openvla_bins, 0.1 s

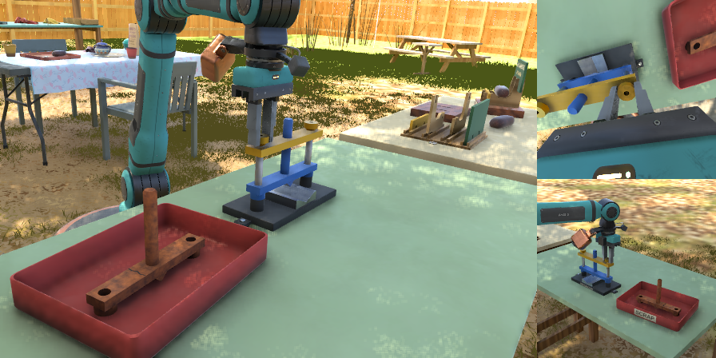R -13 -75 823, -6 94 35, -61 24 -76, 27. Base. Camera 372, 6 -94 -35

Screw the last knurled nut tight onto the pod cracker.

128 128 128 130 103 119 88 128 128 128
